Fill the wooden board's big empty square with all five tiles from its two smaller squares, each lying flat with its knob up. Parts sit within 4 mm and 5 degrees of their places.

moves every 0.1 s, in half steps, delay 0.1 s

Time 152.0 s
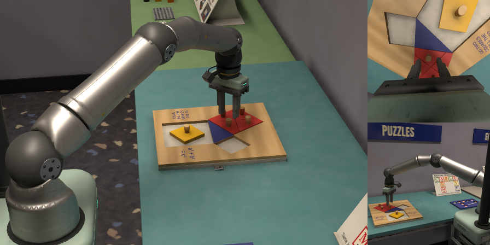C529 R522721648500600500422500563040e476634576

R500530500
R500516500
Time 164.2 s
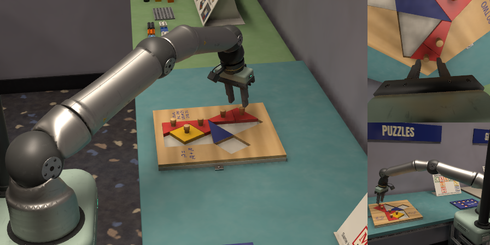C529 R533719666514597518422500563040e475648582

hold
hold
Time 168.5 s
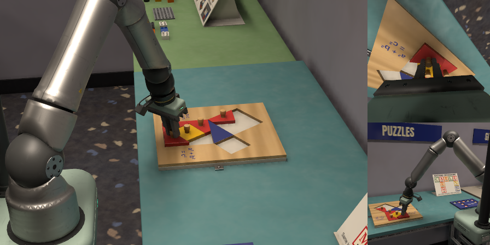C529 R481725631515597518422500563016e451599566

R500508500
hold
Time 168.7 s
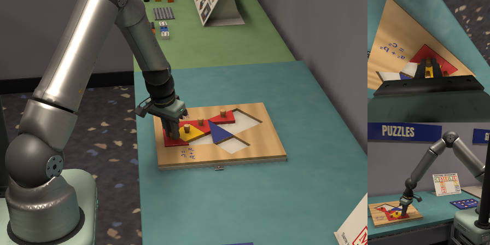C529 R481727630515597518422500563016e451599567

R500502500
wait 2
R500502500500500500524
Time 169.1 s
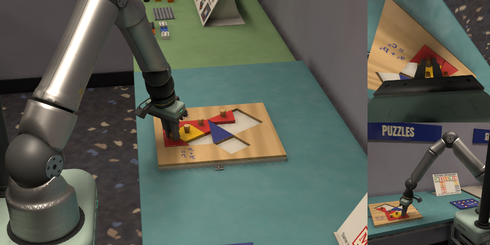C529 R481727630515597518422500563016e451599567

hold
hold
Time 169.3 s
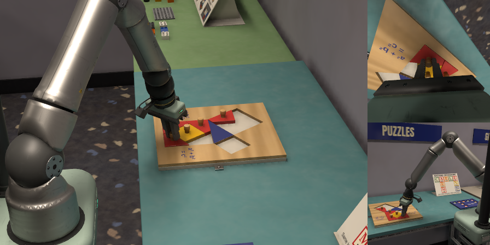C529 R481727630515597518422500563039e451599567

hold
R500488500
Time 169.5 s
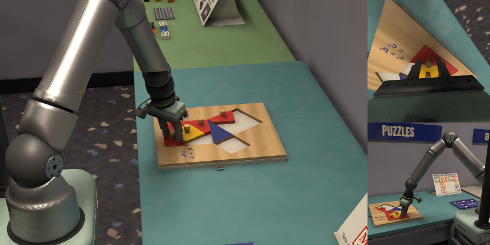C529 R481727630515597518422500563040e451599567

R502466501
R514452511
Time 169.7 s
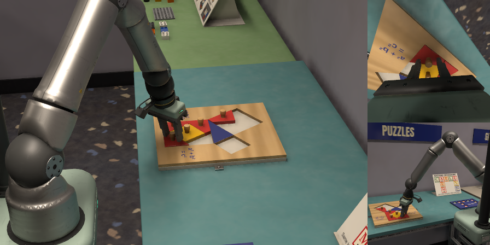C529 R481725631515597518422500563040e450598565

R539454534499500502500
R564468554495500503500
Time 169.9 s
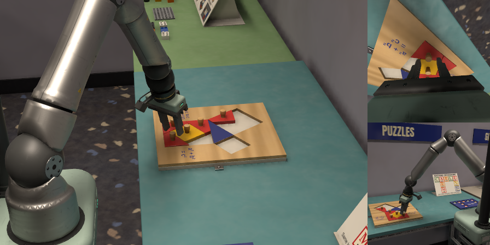C529 R484719633515597518422500562040e452597564

R575490563491500508500
R577504567490500510500
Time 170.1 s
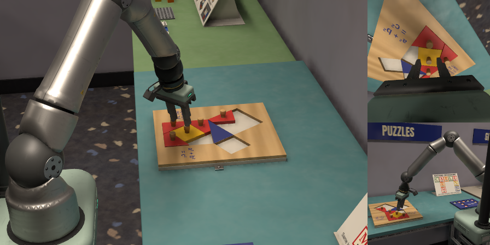C529 R491716639513598516422500562040e458603567

R579508568489500507500
R576508566489500507500
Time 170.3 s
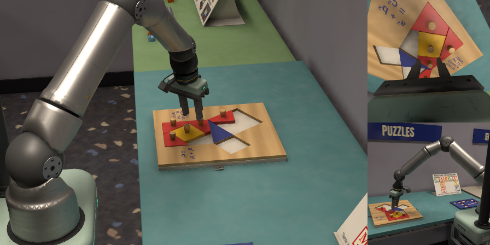C529 R500717647509599511422500563040e464613572

R569506561492500507500
R564504554493500505500
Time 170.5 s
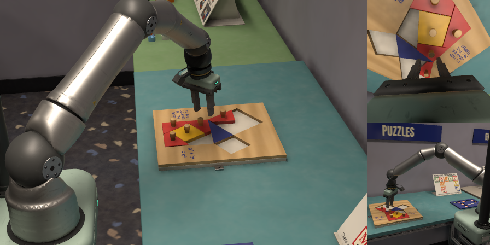C529 R508718654506600507422500563040e468625577

R552504547495500503500
R541504535498502503500
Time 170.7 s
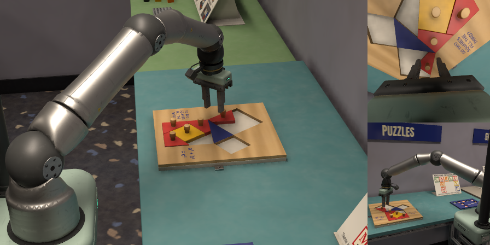C529 R515718659504600504422500562040e470638582

R523502519499502502500
hold
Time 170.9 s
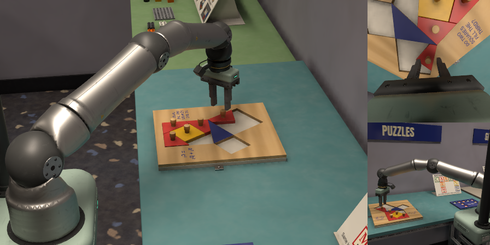C529 R519719662502600503422500563040e471646584

R500498503
hold
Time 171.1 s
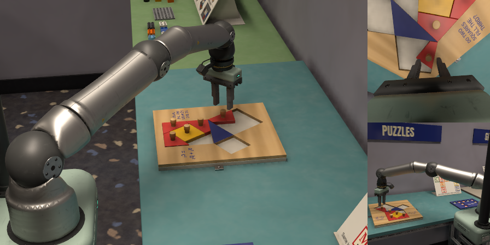C529 R519719662502600503422500563040e471647585

R500502500
R500516500
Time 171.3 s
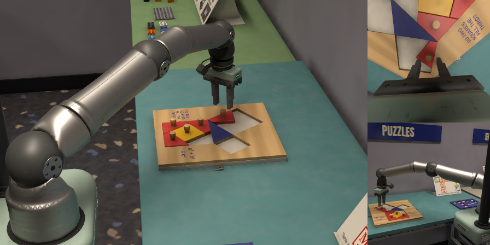C529 R519719662502600503422500563040e471646584

R501530498
R500536500
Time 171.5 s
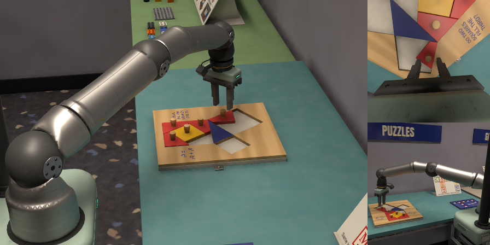C529 R519721662502600503422500563040e471648585

R500530500
R500518500
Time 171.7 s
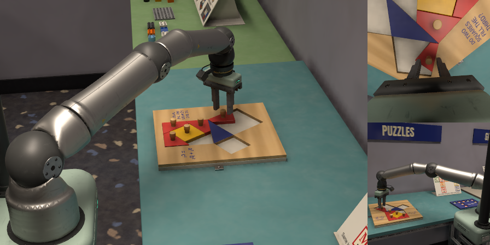C529 R519725662502600503422500563040e471649585

hold
hold
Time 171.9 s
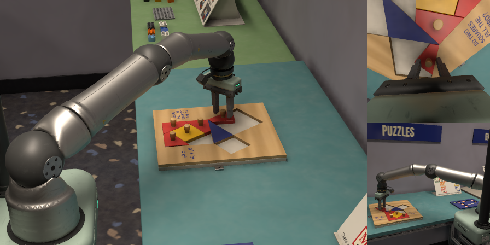C529 R519727662503600503422500563040e471650585

R500500500500500500460
hold
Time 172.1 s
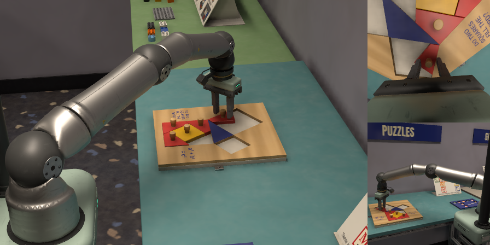C529 R519727662503600503422500563039e471649585

hold
hold
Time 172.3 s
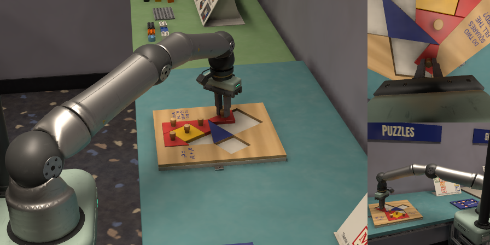C529 R519727662503600503422500563016e471650585

R500496500
R500476500
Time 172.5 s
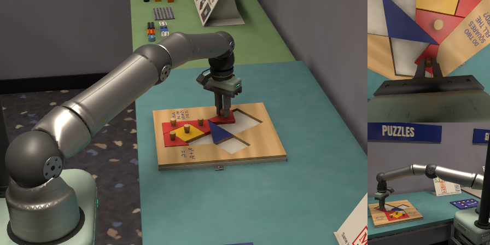C529 R519726662503600503422500563016e471649585

R498454499
R491438485
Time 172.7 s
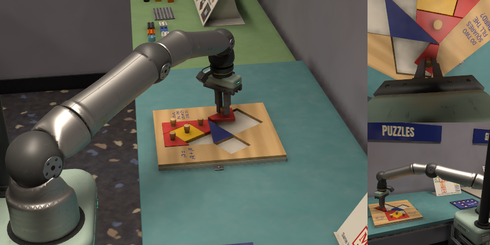C529 R519721662503600503422500563016e471646584

R482436468
R470452445
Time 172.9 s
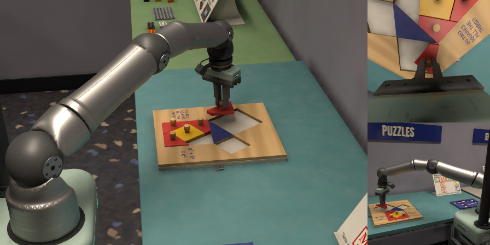C529 R517714659503600503422500563016e470636581

R460476425e496384438
R453490414
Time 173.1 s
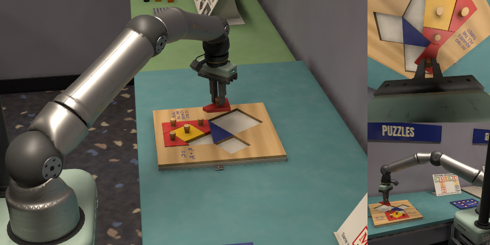C529 R513711651503600504422500563016e470622574

R450498412
R452518416
